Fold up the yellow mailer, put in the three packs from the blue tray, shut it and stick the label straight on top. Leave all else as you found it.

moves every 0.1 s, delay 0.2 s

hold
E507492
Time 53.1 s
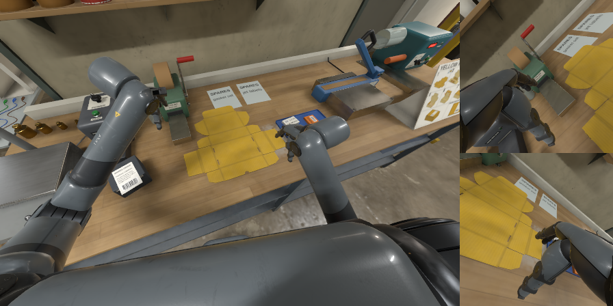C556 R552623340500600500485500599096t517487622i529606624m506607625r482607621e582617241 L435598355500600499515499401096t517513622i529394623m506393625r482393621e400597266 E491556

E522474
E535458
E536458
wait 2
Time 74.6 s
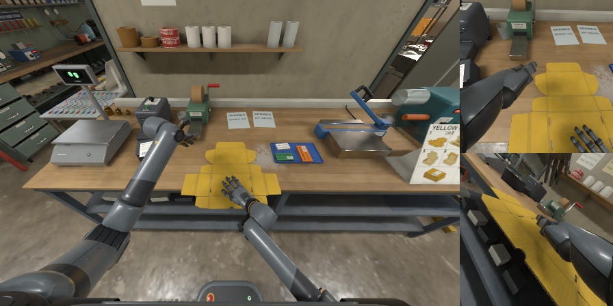C545 R504673339481593532453463580027t558603574i533640600m506653601r478644597e568626228 L461626372557581486528465410027t558397574i533357596m506350606r478356597e419611274 E500546

Lm500496495
R500500500i501504495
hold
hold
Lt503501501i500502502m500497496
Lt518518511i499509510m500502501r500502502
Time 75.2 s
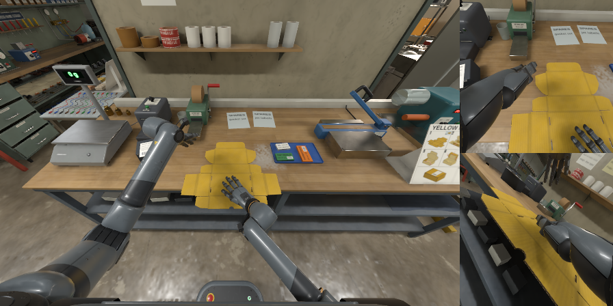C545 R504673339481593532453463580027t558603574i533639601m506653601r478644597e568626228 L461626372557581486528466410027t558397574i533357596m506350605r478356597e419611274 E500546

Lt521547530i497521520m500517512r501511510
Lt500576544i497529522m500533517r502521517
Lt458591541i497528518m500536515r503527518
Lt443574523m500523507r502519511
Lt452545505m500512502r502515507
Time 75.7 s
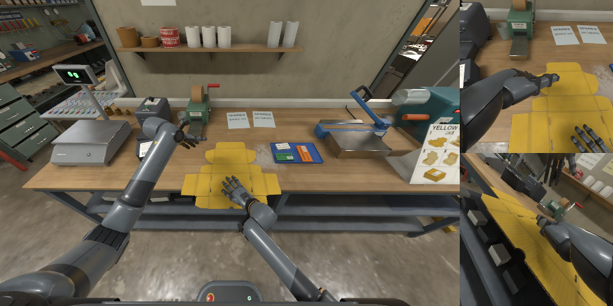C545 R504673339481593532453463580027t558603574i533640600m506653601r478644597e568626228 L461626372557581486528466410057t575452609i530382618m506374621r480371610e419611274 E500546

Lt479521497m500505500r501510504
Lt489508497
hold
R500500500501500500500 Lt496498501i499506502m500502500r500503500
R500505500 L498505505499499497500t499493502i499512502m500507500r501508500
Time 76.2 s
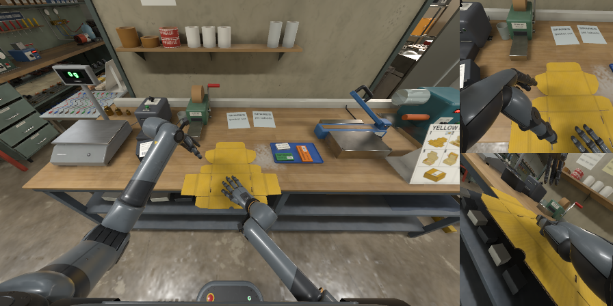C545 R504673339481593532453463580027t558603574i533640600m506653601r478644597e568626228 L461626372557581486528466410096t519512622i529393623m506393625r482392621e419611274 E500546

R499511501502500501500 L496511511499497493500t500487502i499515501m500512500r501512500
R498514502503500502500 L495514514499496490500t500488501i499511500m500512500r501512500
R497514501503500502500 L494515514499495490500t500491500i499509499m500512500r501512500
R498514500503500502500 L494515514499495490500i499511500m500512500r501512500
R498514501504500502500 L495514513500495490500i499511500m500512500r501512500
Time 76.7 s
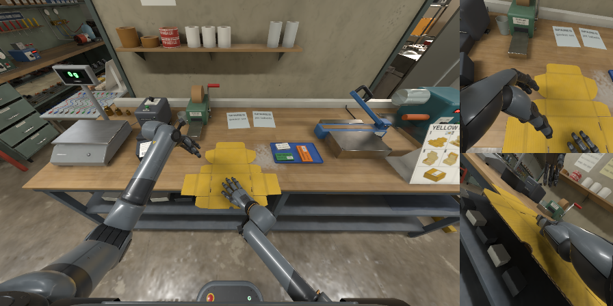C545 R503678340479591535454459579027t558603574i533640600m506653601r478644597e566626227 L459631377566574488528461412077t517501624i528409625m506405625r483406621e420612274 E500546

R499512503507500501500 L495514513500495490500t499498498i499512500m500512500r501512500
R499510504511500500500i500502497 L495515514499496490500t499492499i500505500m500512500r501512500
R500509506514501500500i500502497 L495515514499496490500t500489500i500505500m500505500r500505500
R500509507516500500500i500502497 L494515514500495490500t500489500i500504500m500505500r500505500
R500509507517500499500i500502497 L495515515500495490500t500489500m500503500
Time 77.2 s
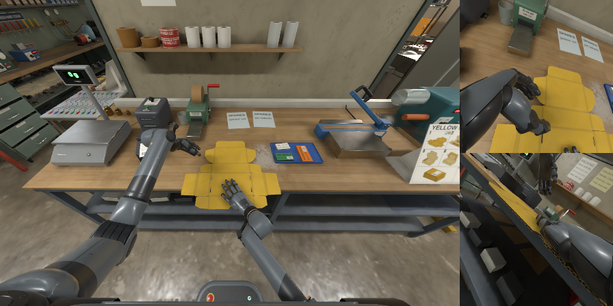C545 R502683342476584548455447572028t558603574i533642598m506653601r478644597e558627226 L457638385580560493526454415052t517492624i526424625m506424625r485424621e423611277 E500546

R500508508517500499500t500500501i500502496 L495515515499495490500t500493499i500505499m500504499
R500507508516500499500i500501496e489500513 L495515514499495491500t500500499i500501500m500501500
R500505508516501499500e497501517 L495514513499495491500t500498500
R501503506511501499500e499501513 L497510509500497494500t501488498i500505499m500503499
Ri500500501r500500501 L499504504500499498500t500500501i500499500m500501500
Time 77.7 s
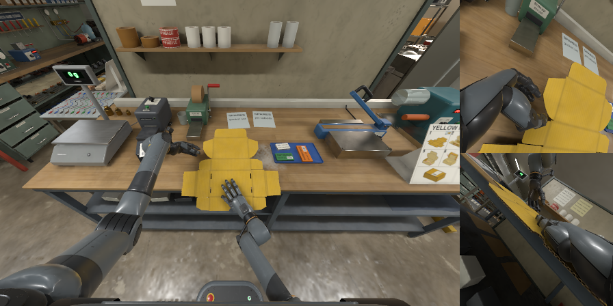C545 R502686346476567570455428554029t559603574i533643596m506653601r478644596e547627228 L455645392589545499525449418036t517481623i526429624m506428624r485427621e426609281 E500546

Ri500499503 Lt500500501
Rt500500499i500498504m500499501 Lm500498501
R500501501500500500500i500499501 L501501499500499500500t500501500
Rt499501500 L504502500500497494500
R500501501 L509502500501494488500
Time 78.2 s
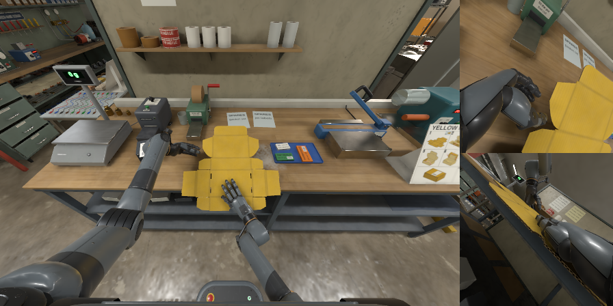C545 R502686348477560577455424546028t558603574i533643597m506653601r478644597e546627231 L454647394592540501524447418035t517479624i526428625m506428625r485427621e427607284 E500546

L512503499501492485500
Ri500499501 L513503498501491484500
Ri500499502 L520502499502494486500e506509490
L529502500501497489500e501505494
L535501501501500493500e500501499
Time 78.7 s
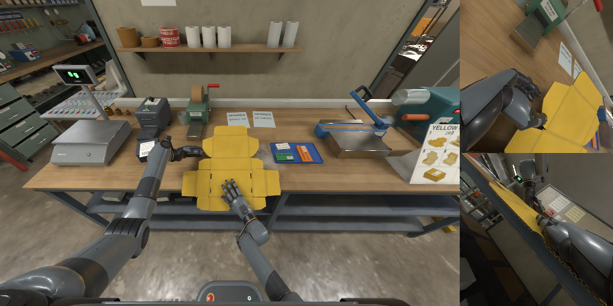C545 R502686348477560577455423546028t558603574i533643596m506653601r478645597e546627231 L460648394598517513521443420035t517479623i526428625m506427625r485427621e431611280 E500546

R500501501499500500500i500499501 L537502500501502495500e500498502
R501499498493500500500i500500501 L526501500e500497503
R501498494486500500500e511500485 Le500499501
R500497492481500499500r500501499e513500484
R499496491480500500500i500500499r500501499e512500487 L500500500
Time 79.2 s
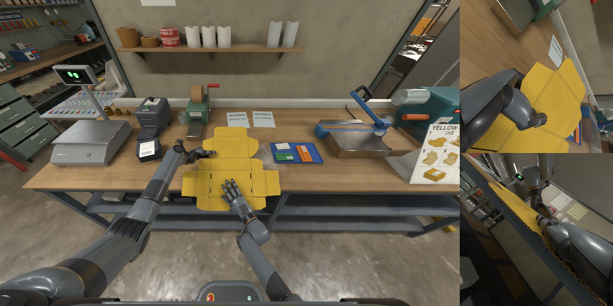C545 R502686347477565573455427551028t558603574i533643596m506653601r478645597e547627230 L476648394599507513515443419035t517479623i526428625m506427625r485427621e431612279 E500546

R500495491480500500500i500500499r500500499
R500496493480500499500i500500499r500499501
R500497494480500497500i500499501r500498502
R501498494480501495500m500497504r500497504 L500499500i500501500
R502499494479500493500r500496504 L499493489505502502500i500502500
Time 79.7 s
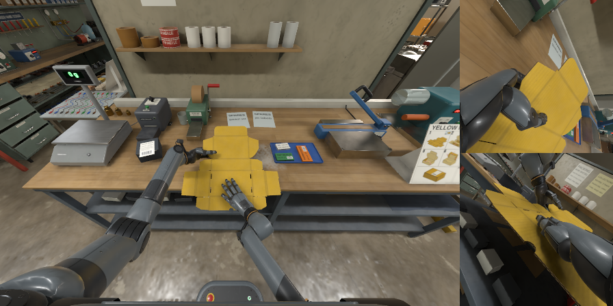C545 R502683341477585547455448572030t558603574i533643595m506655598r478647593e555627224 L476648394599507513515443419036t517479623i526426625m506427625r485427621e431612279 E500546

R503501494479500491500i500499501e525499523 L499485475510504503500
R502505496484500492500i500499502m500495507e521499522 L499485470513506505500
Ri500499502m500494508r501495505 L499488472515507507500i500504499
Rm500492509r501495504 L498492476516508506500
R500509499m500492509 L497496478516508505500m500502499
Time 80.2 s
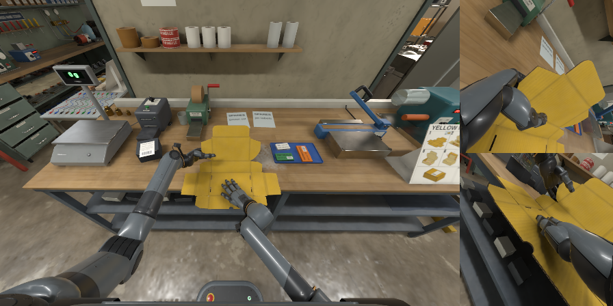C545 R503680338486596526452471583031t558603574i534645594m506657597r478647594e564626229 L475643384599512508513457411036t517479623i526427625m506426625r485426621e428617269 E500546

Ri500497504m500492509r500496502 L497498479516507504500r500503499
Ri499496504m500492509r500497502 L498500479516506503500i500501500
Ri499496505r501495504 L498502480517506503500i500499500r500504499
Rm500491510r500496503 L498503480517505502500
Ri499496505m500491510r500496503 L497505481517505502500r500504499
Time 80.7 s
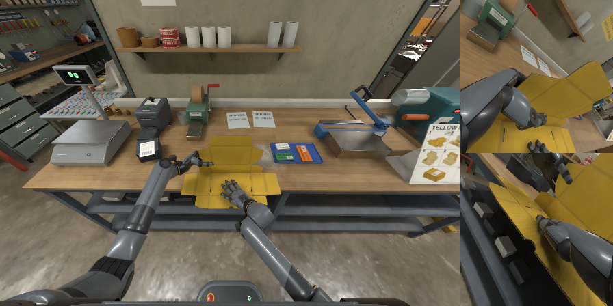C545 R503680338486596525452471583030t558603574i534645594m506656598r478645594e565626230 L475641371598520501503487401034t517479623i526429624m506427624r485425621e425621258 E500546

R501509498i500497504m500490511r500497504 L498507481517505501500
Ri500497503m500489511 L498509482517505501500r500505499
Rm500489512r500497505 L498511481518505501500m500501500
Ri499495505m500488512 L498513481518504502500m500500501e502502492
Ri500496503r500497505 L499515481517503502500e497501493
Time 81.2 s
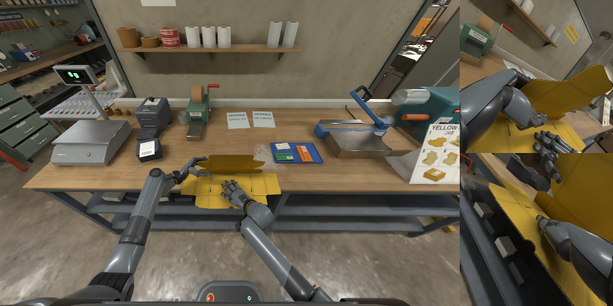C545 R503680338486596525452471583030t558603574i533644595m506655599r478644595e565626230 L474644360597523499494521402035t517479623i526428624m506428624r485426621e427624251 E500546

Ri499496504m500489512r501496505 L499517482517502502500m500499500r500504500e496501493
Rm500489511 L499519482518501502500e497501495
Ri500497502m500489511 L499520483517500502500e498500495
Ri500498501r500496504 L499520485515499502500r500504499e499500496
Ri500498500 L500515491509499501500e499500498
